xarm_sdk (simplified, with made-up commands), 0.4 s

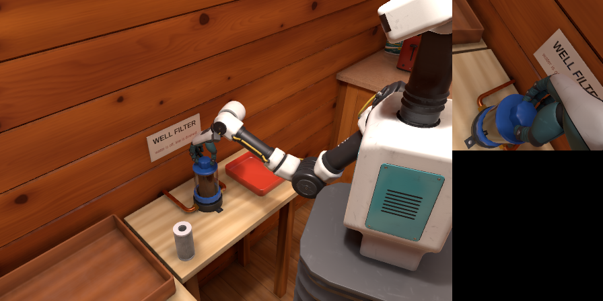R 575 -248 203, 0 0 -100, 99 10 0, 39, tips 15 18 124, 21 72 125, 4 72 126, -13 68 121, -28 71 109. Base. Camera 59 612 956, 36 -73 -58, -91 -42 -4
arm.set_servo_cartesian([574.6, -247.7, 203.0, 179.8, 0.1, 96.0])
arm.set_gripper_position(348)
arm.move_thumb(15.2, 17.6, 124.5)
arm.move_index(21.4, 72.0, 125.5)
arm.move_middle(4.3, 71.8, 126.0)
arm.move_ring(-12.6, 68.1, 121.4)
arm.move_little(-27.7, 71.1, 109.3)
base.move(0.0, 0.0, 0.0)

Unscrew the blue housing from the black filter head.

arm.set_servo_cartesian([573.0, -247.2, 202.9, 179.9, 0.0, 100.5])
arm.set_gripper_position(198)
arm.move_thumb(19.2, 58.2, 110.0)
arm.move_index(20.2, 50.5, 119.3)
arm.move_middle(3.9, 58.6, 121.4)
arm.move_ring(-12.5, 64.8, 121.4)
arm.move_little(-27.7, 67.5, 109.3)
